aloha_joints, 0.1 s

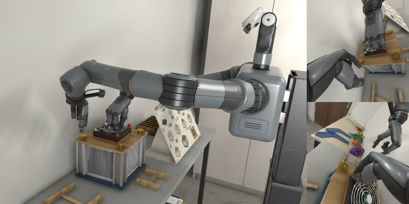R joints 69 17 -57 86 66 -65 4, 554 187 236, 1 1 -100, 32 95 1, 0, tips 16 41 123, 24 52 125, 6 48 121, -13 42 61. L joints 78 78 -74 81 126 -62 -47, 638 318 284, 0 0 -100, -50 87 0, 19, tips 17 -21 124, 26 -71 126, 6 -44 75, -13 -41 66. Torso joints 747. Base. Camera 61 1182 697, 32 -90 -29, -94 -35 6
[1.367, 1.367, -1.288, 1.421, 2.199, -1.079, -0.820, 0.20, 0.017, -0.021, 0.124, 0.026, -0.071, 0.126, 0.006, -0.044, 0.075, -0.013, -0.041, 0.066, 1.210, 0.290, -0.996, 1.501, 1.148, -1.137, 0.066, 0.00, 0.016, 0.041, 0.123, 0.024, 0.052, 0.125, 0.006, 0.048, 0.121, -0.013, 0.042, 0.061, 0.747, 0.000, 0.000, 0.000]

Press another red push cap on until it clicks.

[1.366, 1.349, -1.287, 1.389, 2.203, -1.090, -0.833, 0.20, 0.017, -0.021, 0.124, 0.026, -0.071, 0.126, 0.006, -0.044, 0.074, -0.013, -0.041, 0.067, 1.196, 0.272, -1.016, 1.464, 1.144, -1.117, 0.048, 0.00, 0.021, 0.073, 0.106, 0.023, 0.035, 0.117, 0.006, 0.035, 0.115, -0.013, 0.042, 0.059, 0.746, 0.000, 0.000, 0.000]
